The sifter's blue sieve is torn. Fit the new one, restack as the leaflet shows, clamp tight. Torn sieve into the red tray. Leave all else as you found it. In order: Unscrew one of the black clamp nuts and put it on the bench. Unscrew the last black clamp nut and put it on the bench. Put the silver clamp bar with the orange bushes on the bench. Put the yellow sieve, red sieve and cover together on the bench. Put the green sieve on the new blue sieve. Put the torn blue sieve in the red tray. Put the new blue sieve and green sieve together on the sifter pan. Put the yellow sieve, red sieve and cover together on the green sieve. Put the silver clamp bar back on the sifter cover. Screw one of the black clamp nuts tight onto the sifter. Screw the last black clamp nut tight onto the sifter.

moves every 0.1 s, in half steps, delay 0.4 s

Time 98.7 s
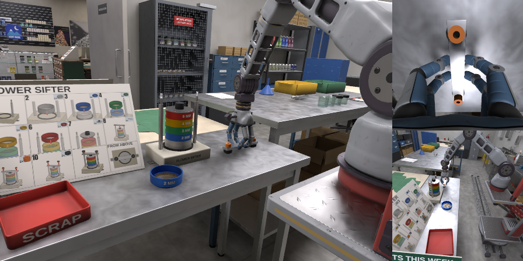C516 R551586498500600500441500581022t519481645i518519645m482519645r482481645e567447443

Rt500499500i500501500m500500501r500499500
Rm500501500
Rt500499500
Ri500501500m500500499r500499500
Rt500497500i500503500m500503500r500497500
R500498500t500492500i500508500m500508500r500491500
R500486500t500488500i500511500m500513500r500489500
R500468500t500487501i500513501m500513501r500487501
R499444496t500488501i500513501m500513501r500488501
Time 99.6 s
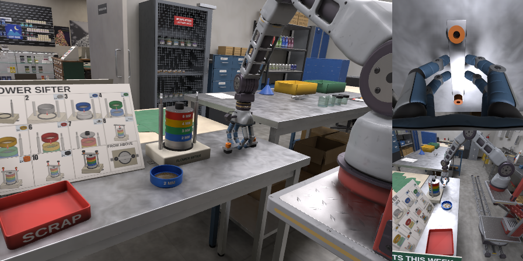C516 R551586498500600500441500581027t519479646i518521646m482521646r482479646e567447443

R495426489500498500500t500488501i500513501m500512501r500488501
R483418470500492500500t500489500i500512500m500512500r500488500
R470420446500488500500t500489500i500512500m500512500r500488500
R460422426500484500500t500489500i500512500m500512500r500488500
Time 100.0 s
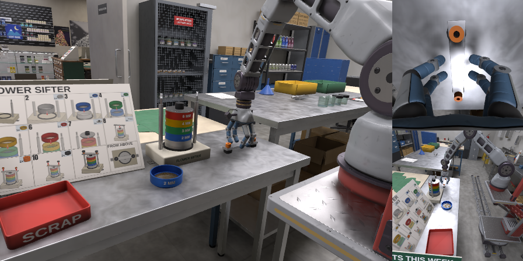C516 R551582498500600500441500581048t519467646i518532646m482532646r482468646e567445442

R454424415498482499500t500488500i500512500m500512500r500488500
R451424410498482499500t500488500i500512500m500512500r500488500
R449424411498482501500m500508499r500491499
R442426417500480500500
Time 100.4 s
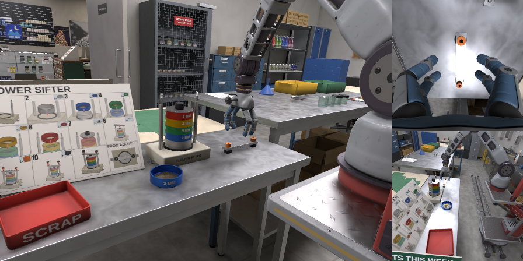C516 R548566492500600501437499578077t519453647i518546647m482546647r482454647e567432432

R433430422498480501500
R420434432498478501500m500501500
R410440449498478501500
R397456474498480501500
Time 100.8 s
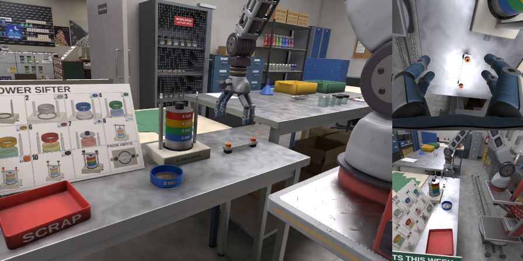C516 R537549474500600501428500569106t519439647i518560647m482560647r482440647e564418414

R389470499498482501500
R392482523500486500500
R404488541500488500500
R423498556
